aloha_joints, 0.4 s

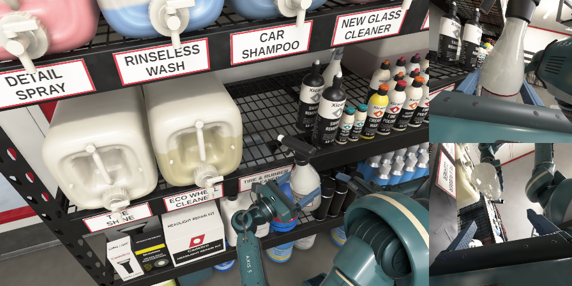R joints 43 32 -96 96 27 66 24, 298 40 872, -9 76 65, -99 -15 4, 110. L joints -31 49 22 123 -23 65 -87, 303 224 967, 20 -95 26, -98 -20 4, 78. Torso joints 294. Camera -114 564 1552, 74 -16 -65, -27 -96 -7
[-0.540, 0.861, 0.386, 2.154, -0.406, 1.132, -1.524, 0.71, 0.756, 0.559, -1.675, 1.669, 0.469, 1.157, 0.424, 1.00, 0.294]

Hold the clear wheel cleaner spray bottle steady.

[-0.539, 0.863, 0.394, 2.160, -0.405, 1.129, -1.515, 0.62, 0.761, 0.563, -1.674, 1.679, 0.473, 1.151, 0.425, 1.00, 0.251]
